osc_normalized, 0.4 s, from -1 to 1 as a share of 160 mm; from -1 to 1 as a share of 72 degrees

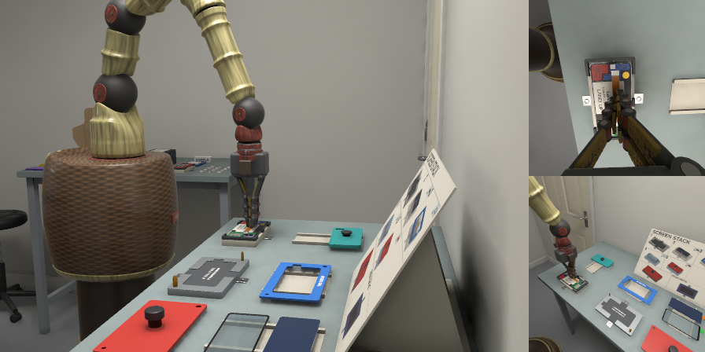R 468 -194 44, 1 0 -100, 100 -10 1, 0. Camera 700 -1575 389, -14 98 -16, 99 14 -2

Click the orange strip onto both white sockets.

[-0.004, -0.001, -0.031, 0.000, 0.000, 0.000, 0.99]
